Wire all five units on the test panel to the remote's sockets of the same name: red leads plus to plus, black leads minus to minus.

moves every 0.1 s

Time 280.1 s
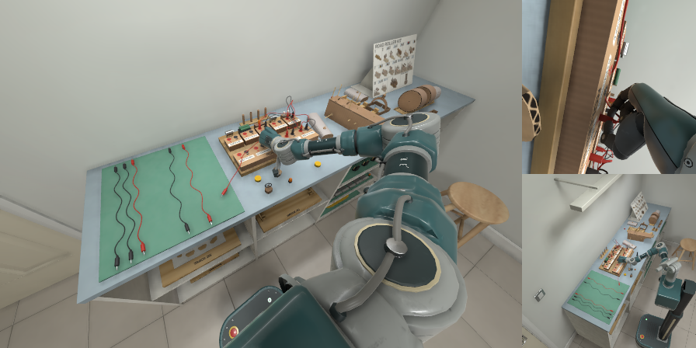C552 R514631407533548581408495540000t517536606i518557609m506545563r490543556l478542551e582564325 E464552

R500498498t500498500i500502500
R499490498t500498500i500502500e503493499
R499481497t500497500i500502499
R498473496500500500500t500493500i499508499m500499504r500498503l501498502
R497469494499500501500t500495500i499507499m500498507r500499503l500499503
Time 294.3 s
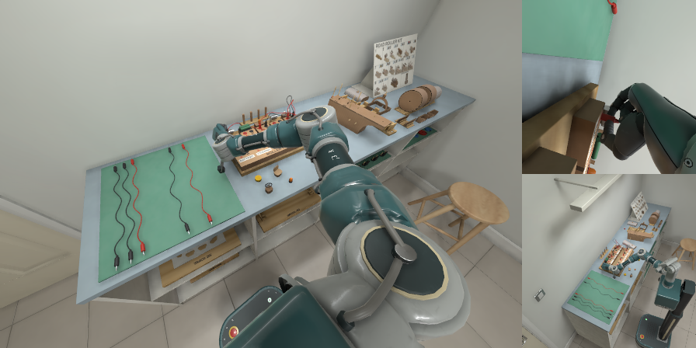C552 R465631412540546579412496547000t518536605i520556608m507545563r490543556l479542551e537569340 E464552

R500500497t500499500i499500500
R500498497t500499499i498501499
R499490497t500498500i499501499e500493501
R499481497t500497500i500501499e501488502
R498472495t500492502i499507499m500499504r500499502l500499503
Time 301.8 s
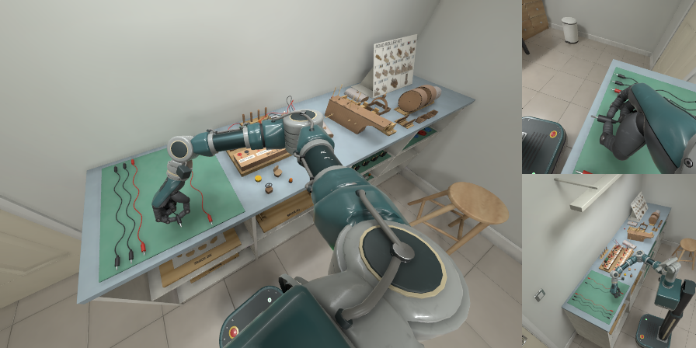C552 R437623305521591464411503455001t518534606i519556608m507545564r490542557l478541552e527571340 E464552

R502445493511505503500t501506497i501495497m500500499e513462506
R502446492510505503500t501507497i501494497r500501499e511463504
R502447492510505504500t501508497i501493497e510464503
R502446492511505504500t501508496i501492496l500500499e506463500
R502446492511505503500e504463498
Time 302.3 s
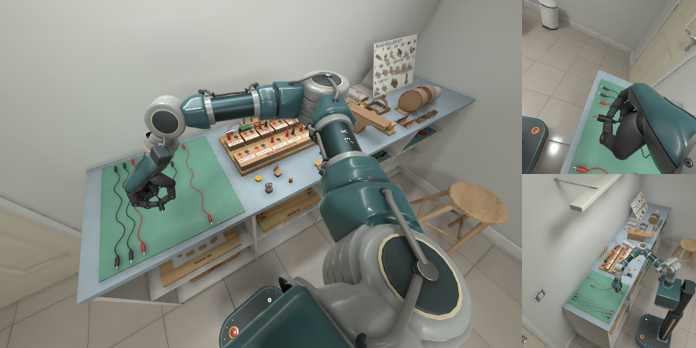C552 R438594303512598482407505465000t518535606i519556608m507545563r490543556l478542551e533550341 E464552

R500446493511505503500
R498448496510505503500
R496451502510505503500
R493457509511505503500i501493496m500500499
R489464518511505503500t500506497i501494497e496475494
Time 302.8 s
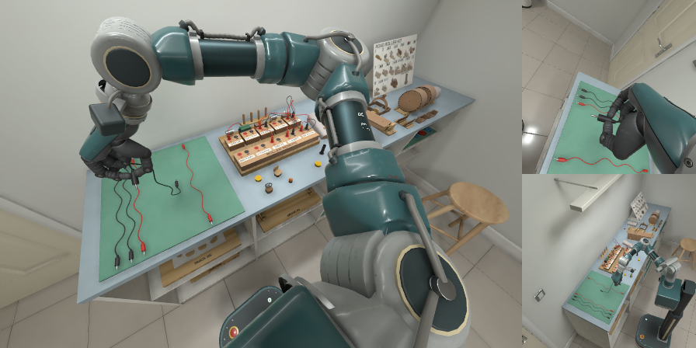C552 R436568306505600501403505475000t518535606i519556608m507545563r490543556l478541551e533533339 E464552

R484472528511505503500t500504498i501496498
R481479535511505503500m500500501l501500501
R478485541511505504500m500500502r500499501
R477488543511505504500t500505498e488493497
R477488544511505503500t500506497i501495497m499500500
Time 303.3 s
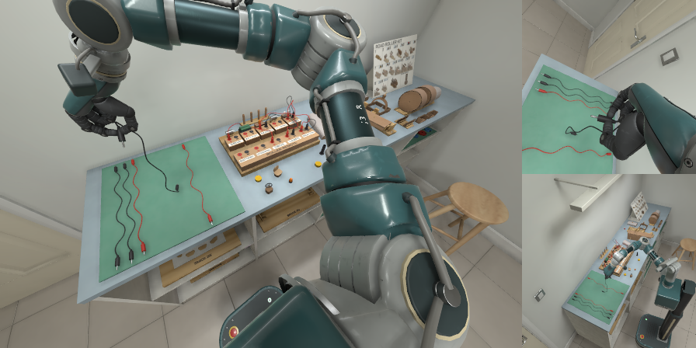C552 R425559328500598520401503485001t517535606i519556608m507545564r490542557l479541552e528526337 E464552

R477487543512505503500i501494497r500501499
R477489543511505504500t501507496i501493496m500500499l500500499
R480491537509504504500t501508496i501492496
R489495520506502502500
hold
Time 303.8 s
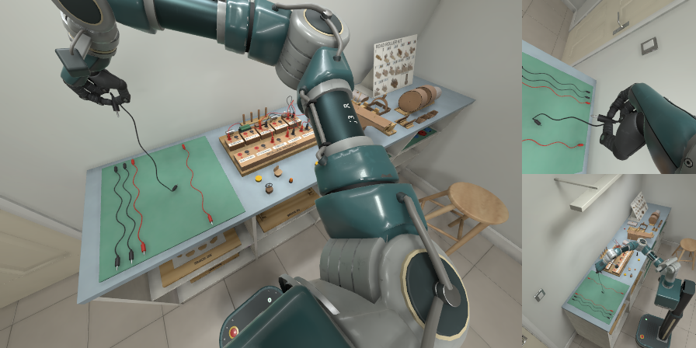C552 R416554346498594534400500492001t517535606i519556608m507545563r490543556l478541551e521525336 E464552

Rt501507497i502493496
Rt500505498i501496497m500500499
Rt500504498i500497498m500500501l500500501
Rr499499501
R499501497
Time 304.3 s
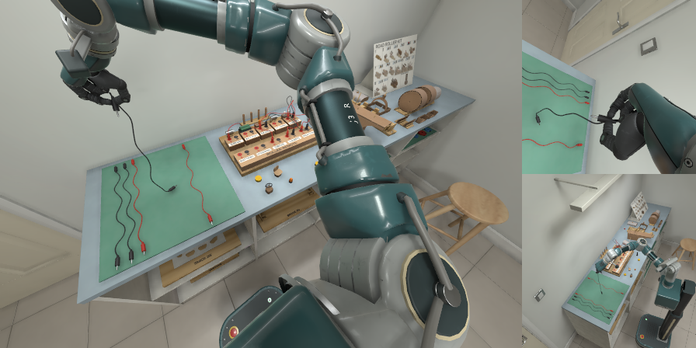C552 R416554346497594534400500492001t517535606i518557608m507545564r490543557l478541551e521525336 E464552

Ri501496498m500500501l501500501
hold
hold
hold
hold
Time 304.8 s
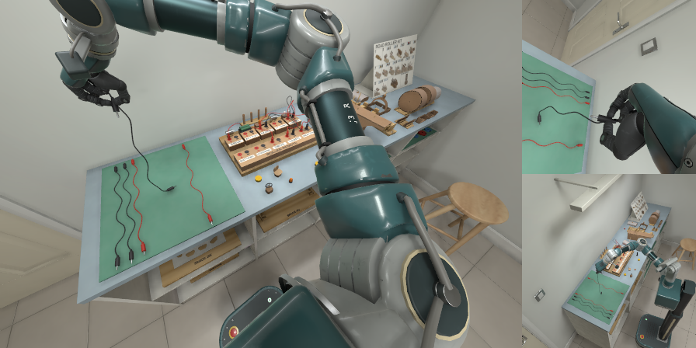C552 R416554346497594534400500492001t517535606i519556608m507545565r489542557l478541552e521525336 E464552

hold
hold
hold
hold
hold
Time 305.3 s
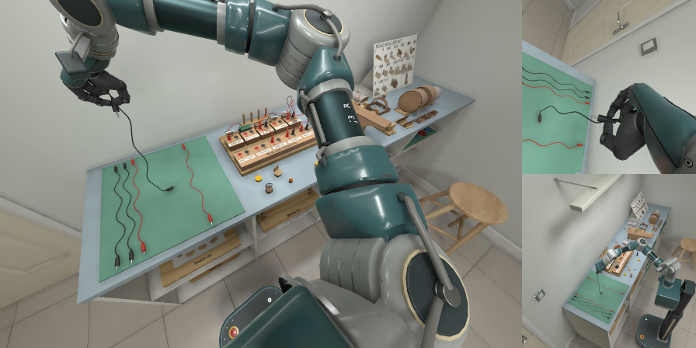C552 R416554346497594534400500492001t517535606i519556608m507545565r489542557l478541552e521525336 E464552

hold
hold
hold
hold
hold
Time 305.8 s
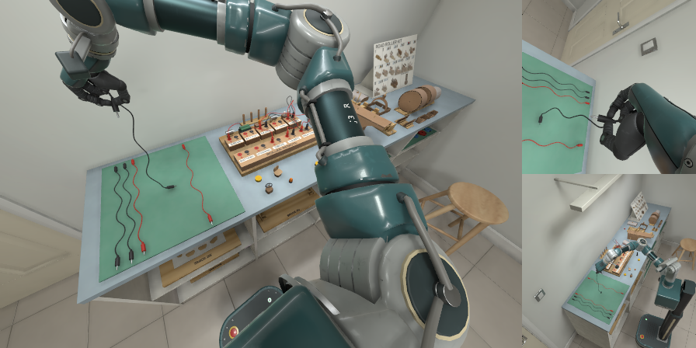C552 R416554346497594534400500492001t517535606i519556608m507545565r489542557l478541552e521525336 E464552

R499488498502502500500e498490496
R499476498504504499500
R499470497505504498500t501504498r500500501
R500473498504505498500
R507481495504505499500
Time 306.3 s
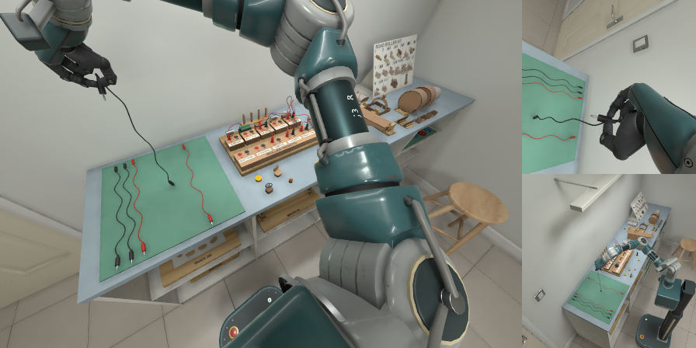C552 R416543346502592540400502499001t518535606i519556608m507545565r490542558l478541552e518518333 E464552

R515488492505505499500
R522485489505504499500
R523476487505504499500i501495498r500500499
R523472487505505499500t501505498i501495497m500500499e514481491
R524474486504505498500t501506498i501494497r500501498l500500499
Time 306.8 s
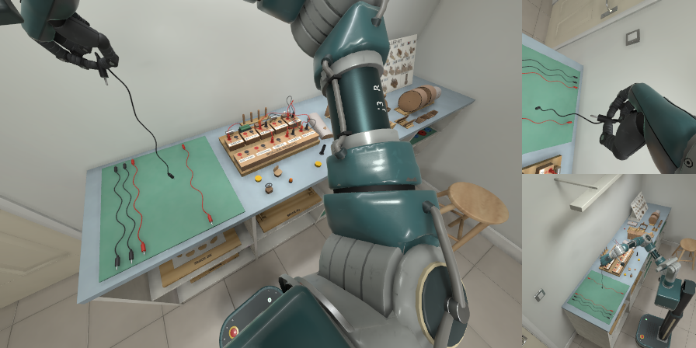C552 R428532340507588548400504508001t518535606i519556608m507545564r490542557l478541552e526510330 E464552

R531485484504505498500i500495497
R537498482504504498500t500504498i500496498
R539511482504504498500
R536520483504505498500t500505498i501495498e529502500
R530525485504505498500t501506497i501495497
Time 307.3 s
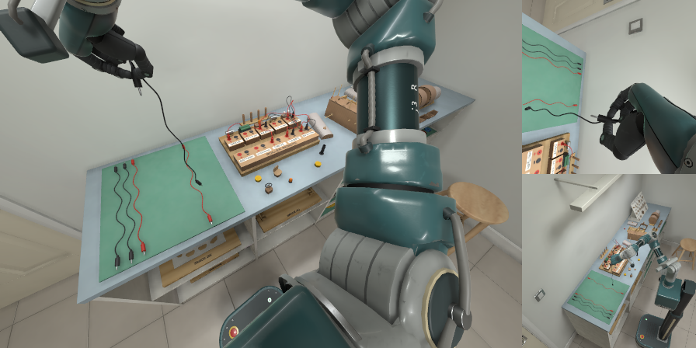C552 R447535332513583554402505517001t518535606i519556608m507545564r490543556l478541551e540508328 E464552

R526526487504505498500t501507497i501494497m500500499
R523525497504505498500i501493496
R521524507504504499500t501508496i502492496
R518526515504504499500
R515530519504505498500t501506497i501495497
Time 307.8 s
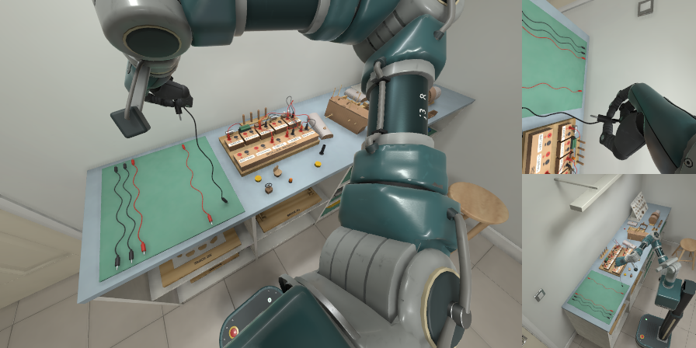C552 R459549336520579558403506525000t518535606i520556608m507545563r490543556l478541551e549514330 E464552

R508533522504505498500t500504498i500497498e507515506
R503535524505504498500m500500501e504515506
R506532529505504498500m500500502r500499501l501500501e507518506
R511529535505505499500i500495498e513520506
R516526538505505499500i500496498
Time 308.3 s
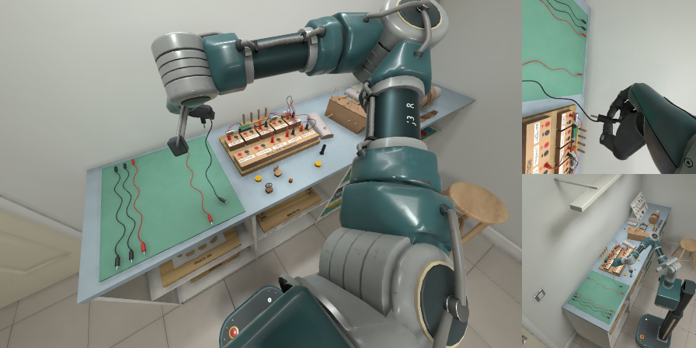C552 R464566353528573563406506534001t518535606i518556608m507545565r490542557l479541552e553522333 E464552

R518526538504504499500
R518526538504504499500
R518526538505504499500
R522528535505504499500i501495497e517519499
R527530532505505499500t501505498m500500499e520518497
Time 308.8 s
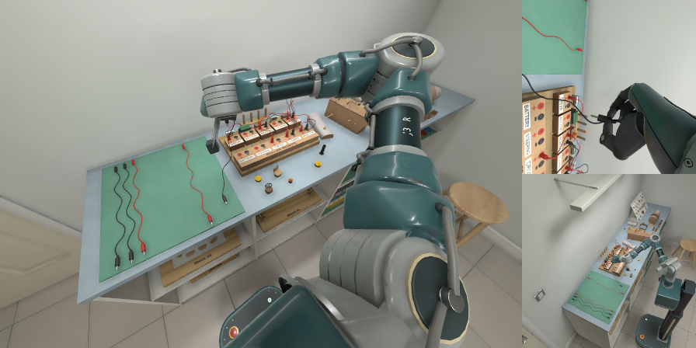C552 R476581374535567565410505542001t518535606i519556608m507545565r490542557l479541552e561533334 E464552

R531532528505505499500t501506497i501494497r500501499l500500499e523518495
R532534526505504499500t501503498i501496498
R530535525505504499500
R527538524505504499500m500500501r500500501l500500501
R524540522504504499500r500499501
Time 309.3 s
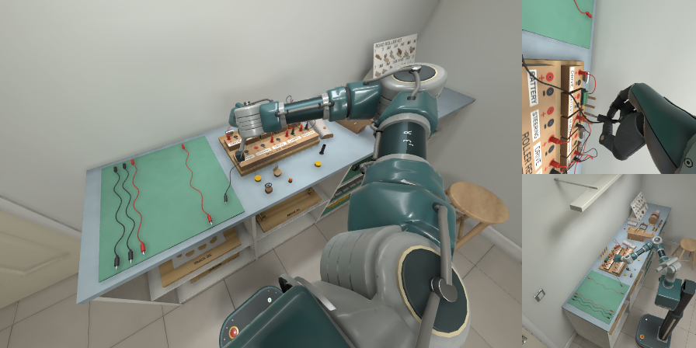C552 R492600388542561568414503550001t518534606i519556608m507545564r490543557l478541552e570543332 E464552

R522540520504505498500t500504498
R519531518505505498500e498511502
R517522515505504499500e499507501
R513518512505504499500t500504499m500500499r500501499
R511521509504504499500m499500500
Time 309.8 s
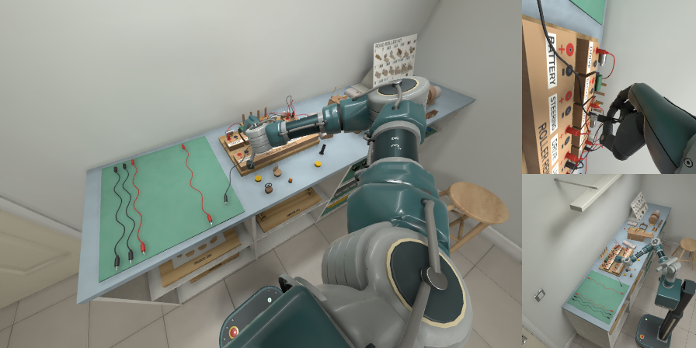C552 R501615398549554568418501558001t518535606i519556608m507545564r490543557l478541552e570550333 E464552

R507523508l501500500
R506522507501501500500m500500501r500499501
R503514503
R501504500
hold
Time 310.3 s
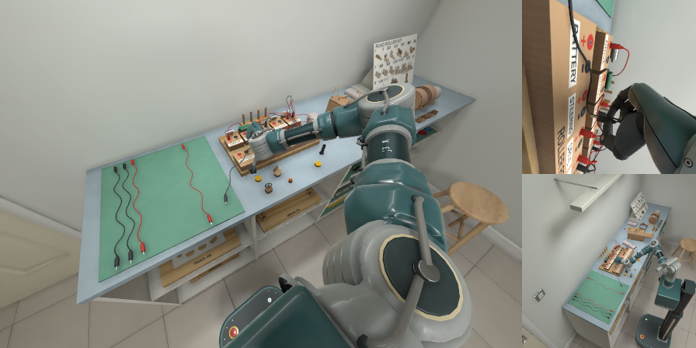C552 R504623400550553568419501559001t518535606i519556608m506545565r490542558l479541552e568553334 E464552

hold
hold
hold
hold
R500498499
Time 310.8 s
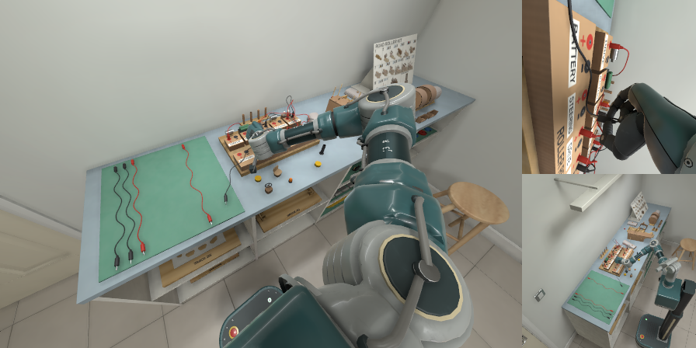C552 R504623400550553568419501559001t518535606i519556608m506545565r490542558l479541552e568553334 E464552

hold
hold
hold
R499505499504500502500
R498510499507500504500
R499510499506500503500
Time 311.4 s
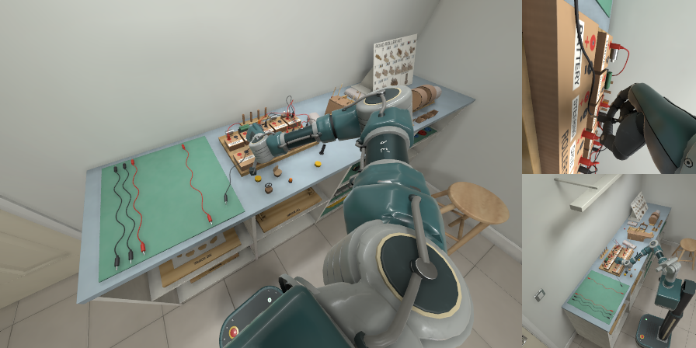C552 R503625401549551571419495559001t518535606i519556608m506545565r490542558l479541552e567555334 E464552

R499506499
R500505498
R500504499
R500502499
hold
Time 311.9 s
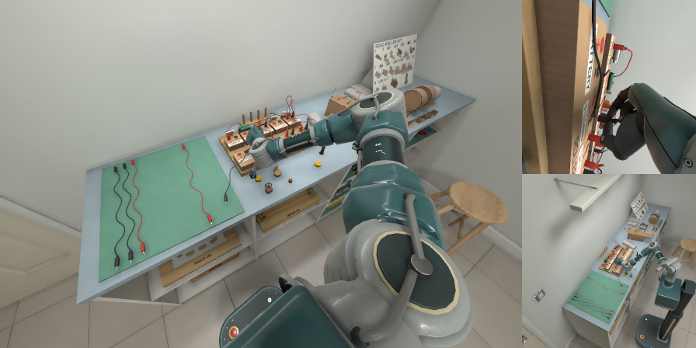C552 R503628401548550572419493559001t517535606i519556608m506545565r490542558l479541552e566557334 E464552

hold
hold
R500501499t501505498l500500501
R501502499t501509496i501492496
R501503498t502513493i502489493r500500499l500500499
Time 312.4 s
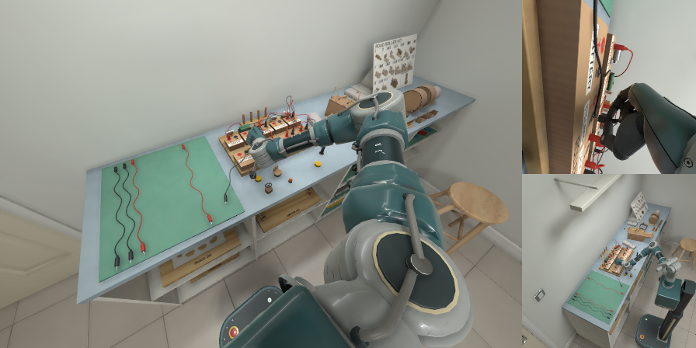C552 R503628401548550572419493559001t517535606i519556608m506545565r490542558l478541553e566557335 E464552

R502504498t503515491i503486491m500500499r500501499
R502504498t503517490i503484490m500500498r500501498
R502504498t504519488i504482488
R501504499t503521487i504480486
R502504499t504523485i505478484l500501499
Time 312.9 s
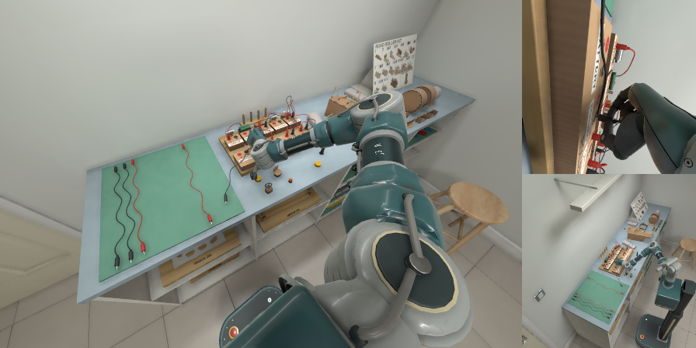C552 R504630401548550572419493559000t517536606i519557608m506545563r490543556l478541552e566558335 E464552

R502505498
R503506497i505478483
R502507497
R501508496
R500509497
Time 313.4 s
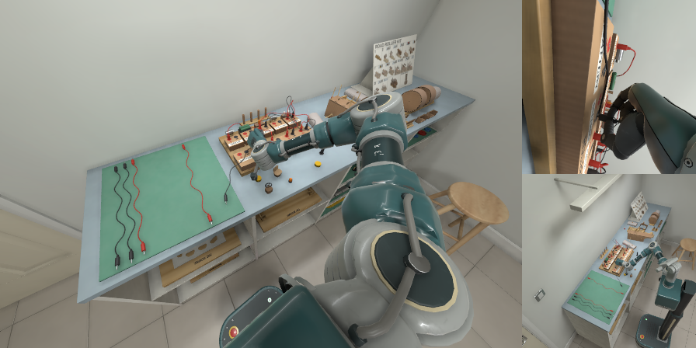C552 R504630401548550572419492559000t517536606i518557608m506545563r490543556l478542551e566559335 E464552

R500509498
R501509499
R501507499
R502507498
hold
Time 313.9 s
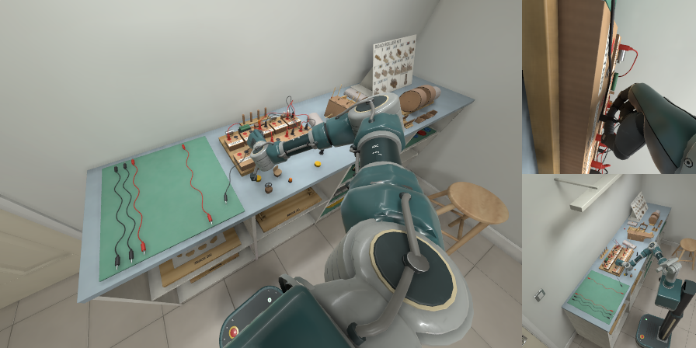C552 R504631401548550572419492559000t516537606i518557608m506545563r490543556l478542551e565559335 E464552

R501503498
R500500499
R500499499
hold
hold
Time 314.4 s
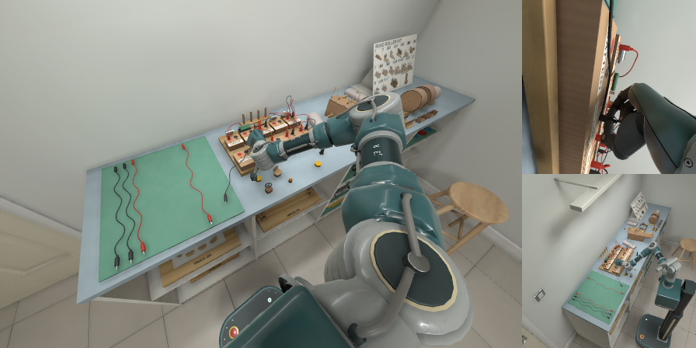C552 R504631401548550572419493559000t517536606i519557608m506545563r490543556l478542551e566559335 E464552

hold
R500500499t504519488i504480486
Rt502509496i502491495
Rt500499500i499500500
R499498498i500501500
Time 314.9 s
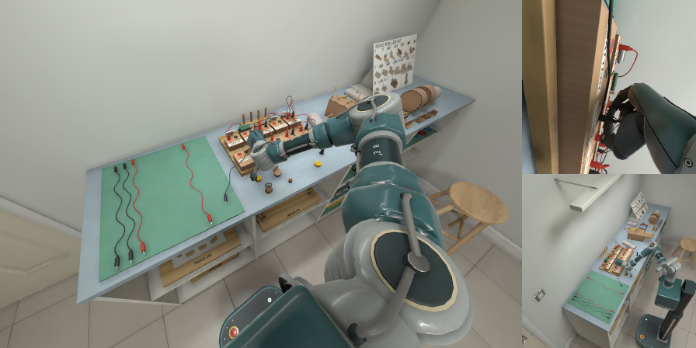C552 R504631401548550572419493559000t517536606i519557609m506545563r490543556l478542551e566559335 E464552

R499492498t500498500i500502500
R499483497t500498500i500502499
R498474496t500496500i499505500m500500501
R497469495499500500500t500493501i499508500m500499505r500498504l500499501e508487497
R495466491494498501500t500495501i499506500m500498507r500499504l500498503e514483494
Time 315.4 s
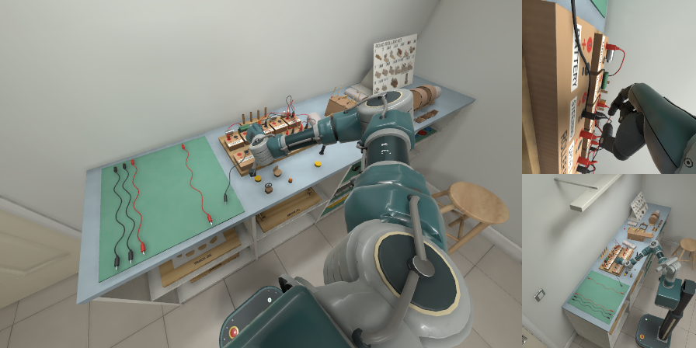C552 R503622399548550572419494559008t517530606i518563608m506544565r490542557l478542551e569555333 E464552

R493464487489495502500t500498500m500499507r500500505l501498506
R490471481486493503500m500500506r500499505l501499503
R486482476484493504500r500499505l500500502
R484490474483493504500r500499503l500500502
R483493473484493504500r500500502
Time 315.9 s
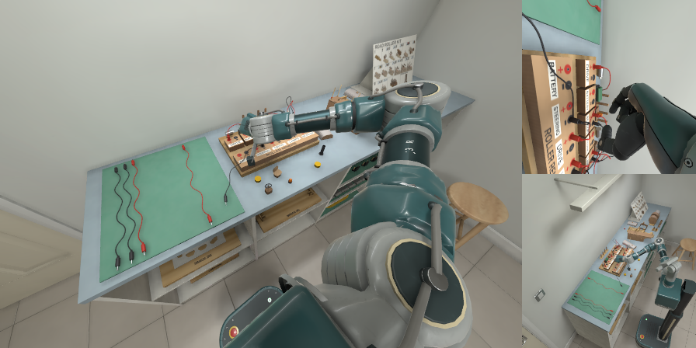C552 R497611389537570561413503549012t517528606i517566608m506543574r490541565l478540556e576549329 E464552

R483495472484493503500
R483496471483493503500l500500502e500491499
R482497470483493504500
R482498470484493504500
R482498471483493504500l501499501
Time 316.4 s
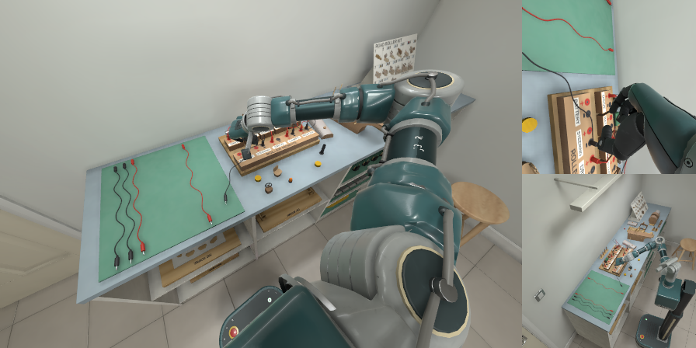C552 R487609373525588541407510535012t517528606i517567608m506543574r490541566l478540559e576545329 E464552

R482499471483493504500
R483499471483493504500
R483501471483492503500
R484503473484493503500
R484506476484493504500e491500505
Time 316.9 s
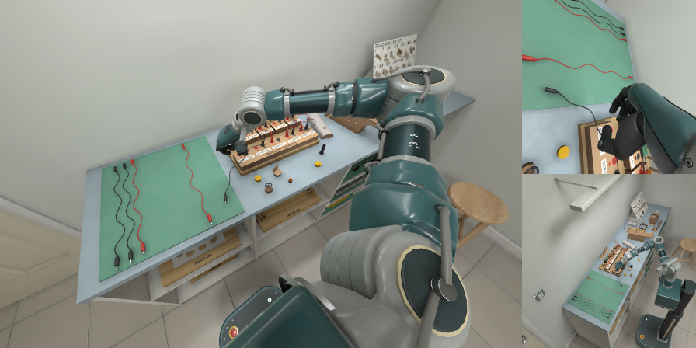C552 R477610357515598515402512518012t517528606i517567608m506543574r490541566l479539560e572544331 E464552

R486510478483493504500e491501505
R488515481483493504500
R490519483483493504500
R491522486484493504500
R493528489484493504500
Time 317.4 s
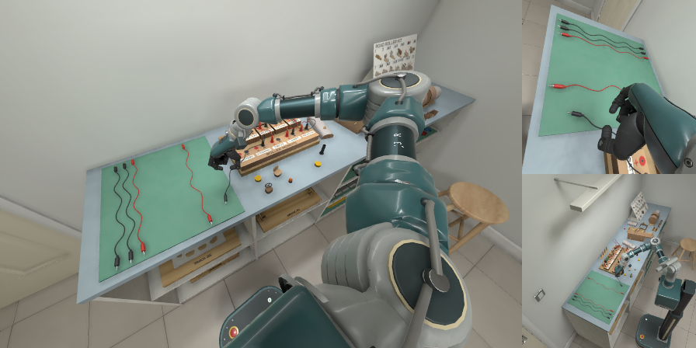C552 R471619347508599486400508502012t517528606i517567608m506543574r490541566l479539560e567548334 E464552

R494532491483493504500
R495534492483493504500
R495533493485493503500
R497529494490495502500
R498522496494498501500e489514502
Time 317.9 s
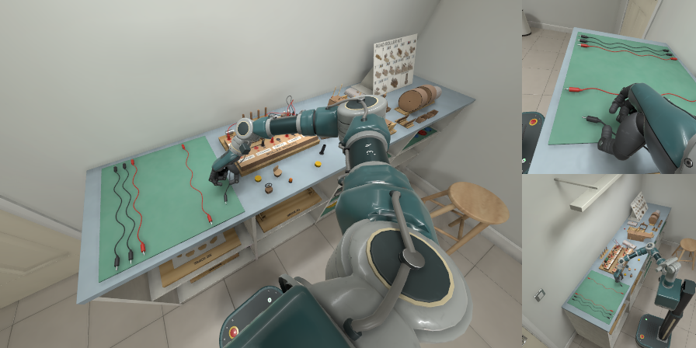C552 R468636343506591460401501488012t517528606i517567608m506543574r490541566l479539560e558562337 E464552

R500511498498499501500e494506501
hold
R500500499
hold
hold
hold
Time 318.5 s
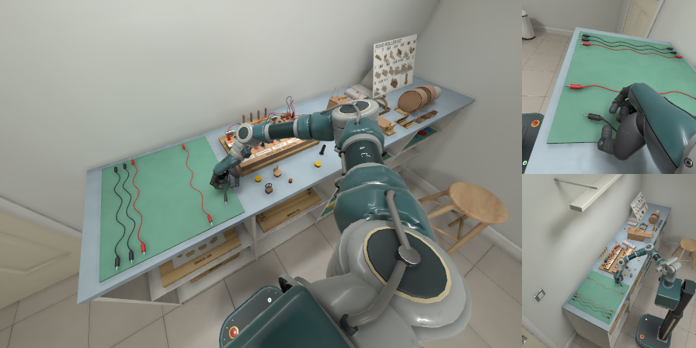C552 R468639342505591458401500487012t517528606i517567608m506543574r490541566l479539560e557564337 E464552

R497504494500496500500
R495509488500492500500
R494512486500490500500
R495513486500490500500
R496513489500493500500
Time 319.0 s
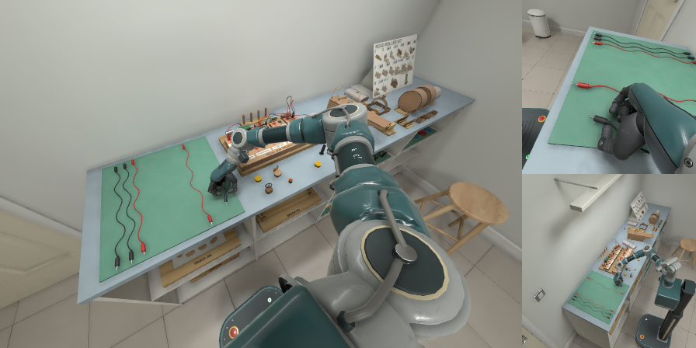C552 R466644338511591459403500474012t517528606i517567608m506543574r490541566l479539560e551567338 E464552

R498512494500496500500
R499510497
R500508497
R500505498
hold
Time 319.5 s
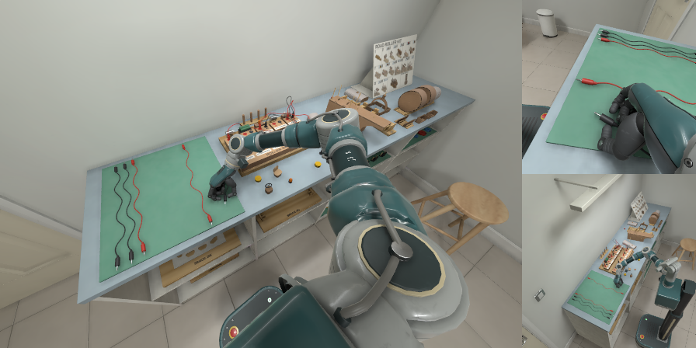C552 R465649336512591459404499471011t517528606i517566608m506543574r490541566l479539560e549570338 E464552

hold
hold
Ri500499500
Rt500504501i500495500
hold
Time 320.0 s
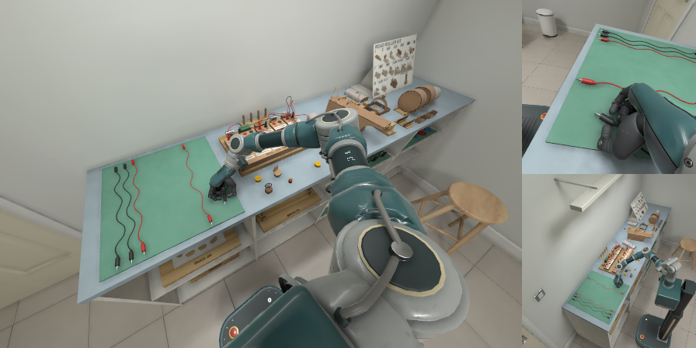C552 R465649337512591459404499471009t518529606i518564607m506543574r490541566l479539560e549570338 E464552

Ri501495500
Rt499503500i500495500
hold
Rt499503501i500496501
Rt499503501i500496501
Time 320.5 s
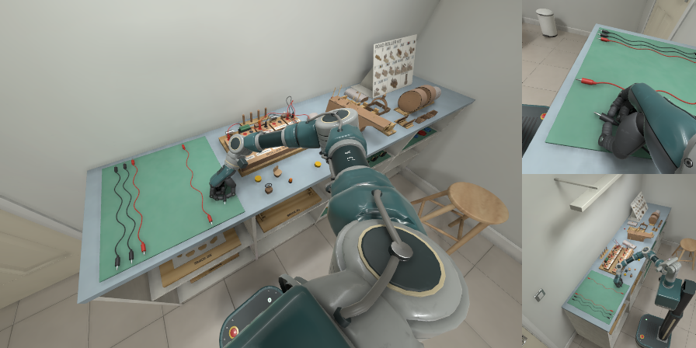C552 R465649337512591459404499471002t518533606i518558608m506543574r490541566l479539560e549570338 E464552

Rt499499500i500500501
Rt499501498i500498498r500500499l500500499
Rt500504497i501496497m500500497r500500497l500500497
Rt500507497i501494497l501500497
Rm500500497r500500497
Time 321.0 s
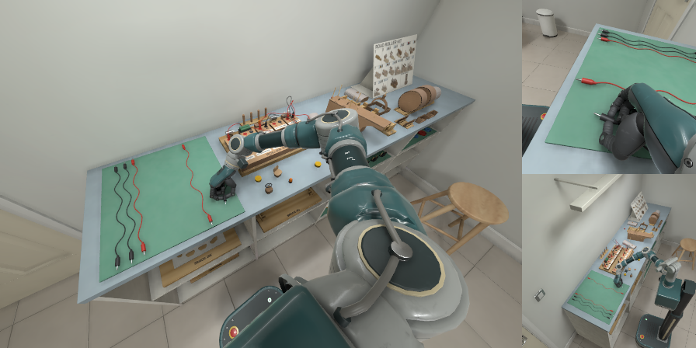C552 R465649336512591459404499471000t518535605i519557606m507543571r490540563l479539557e549570338 E464552

Rt500506498i501493498m500500497r500500497l501501497
Rm500500497
Rm500500497r500500497l500500498
Rt500506498i501493497m500500497r499500497l500500498
hold
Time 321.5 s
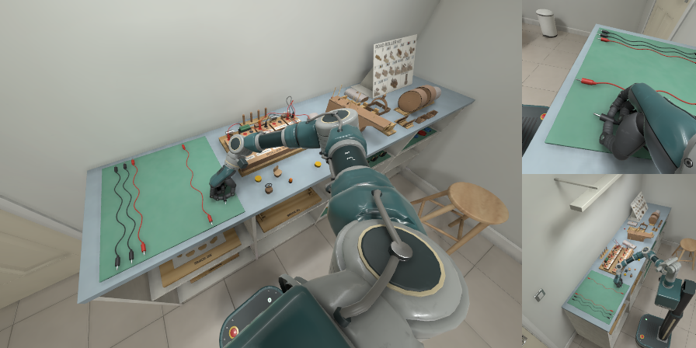C552 R465649336512591459404499471000t518535605i519556607m507543566r490540559l479540553e549570338 E464552

R501498499m500500497r500501498l500501498
R502492499e502493501
R502485501502500500500m500501498r500501498
R503480503503501500500t501504499i501495498r499501499l500501499
R505473509505501500500t501503499i501496499r499502499
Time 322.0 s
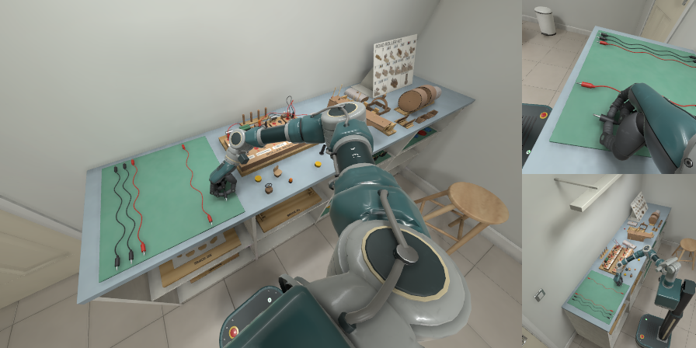C552 R467642338512592462404500471001t518535606i519556608m507544563r490542557l478541551e551566338 E464552

R509464515508502500500m500500501r500501500l500501500
R512458520511502501500t500503499l500500501e522475496
R514455522512502501500r500500501e522473495
R513453522512503501500t500504498i500495497
R513453522512503501500t501505498i501494497m500501499
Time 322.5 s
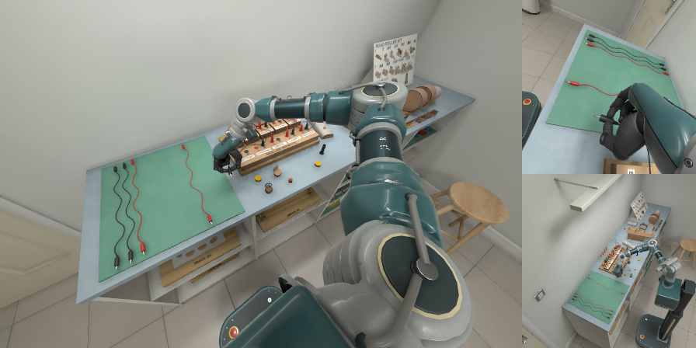C552 R473619350508598481403504476001t517534606i518556608m507544564r490542557l478541552e562553336 E464552

R513453523512502501500t501506497i501494496r500501499l500500499
R514454522512502501500t501507497i501493496
R513454522512503501500i501493496e514483492
R513454523512503501500t501508497r500500499
R514455524512503500500t501507497m500500499
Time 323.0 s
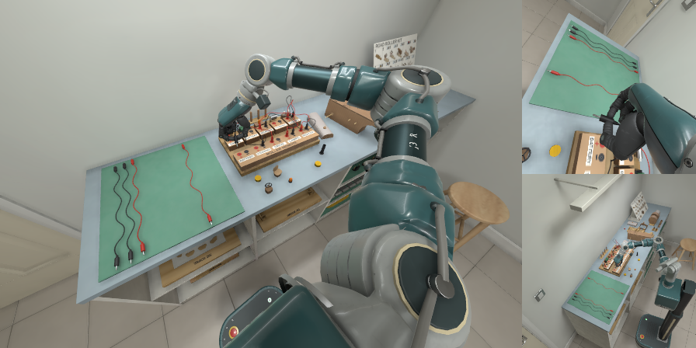C552 R480594364506600503402506482001t518535606i519556608m507545563r490543556l478541551e571544331 E464552

R516458526512503500500t501505498i501495497
R516460529512502501500t501503499i501496498m500499500
R517462531513502501500i501497498m500500501r500500501l501500501
R519465533513503501500m500500502
R520467534512503501500m500500502r500499501e503491497
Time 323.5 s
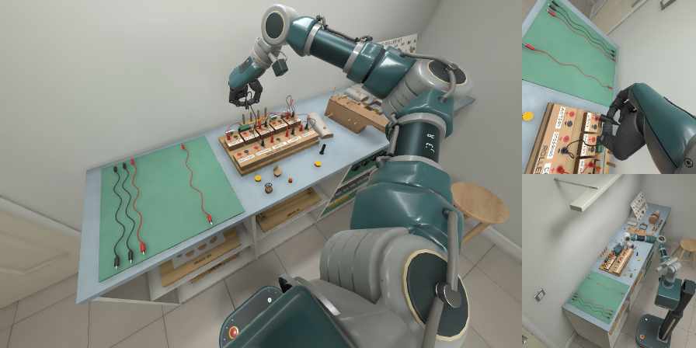C552 R490574382504597525401507489001t518534606i519556608m507545564r490543557l478541552e575541329 E464552

R520469535512503501500t500503498
R520470536513503501500
R523474538513503501500t500504498i500496498
R525478539513502501500
R527485539513503501500t500503499
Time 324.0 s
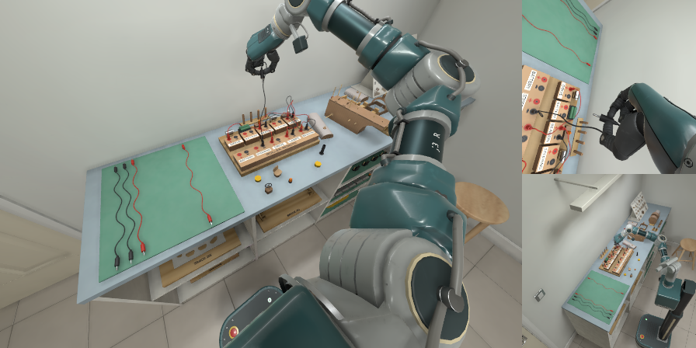C552 R501561402504590544400507495001t518534606i519556608m507545565r490542557l478541552e575538328 E464552

R530492539513503501500t501504499
R532498539514503501500m500500499e504504499
R533503539513503501500e504504498
R533508538513503501500t500505497i501495497r500501499e503507499
R532513537513503501500t500504498i501496498e502510500
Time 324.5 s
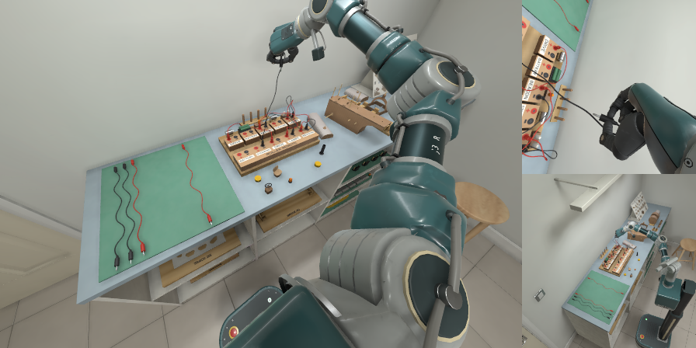C552 R520561427505576565400505503001t518535606i519556608m507545564r490543557l478541552e577540327 E464552

R529523532513503501500t500505498i501495498m500500499l500500499
R524532527512502501500i501494497
R517543518510502500500t501506497i501493496
R510549510508502500500t501507497
R504552503507501501500l500501500
